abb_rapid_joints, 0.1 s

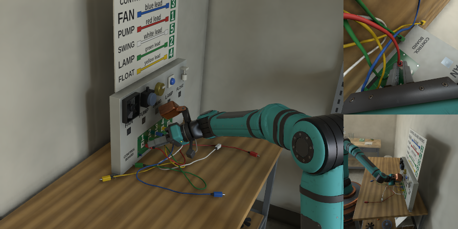R joints 25 10 106 75 57 -63, 817 -155 63, 70 56 -44, -22 76 61, 12. Base. Camera -67 721 778, 61 -67 -43, -72 -69 4
MoveAbsJ [25.1,10.0,106.4,75.2,56.6,-62.9], vmax, fine, tool0;
g_MoveTo 11.9;
Set_base [0.0,0.0,0.0];

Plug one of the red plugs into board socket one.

MoveAbsJ [24.4,10.5,106.0,75.8,55.7,-62.7], vmax, fine, tool0;
g_MoveTo 0.0;
Set_base [-0.1,0.0,0.0];
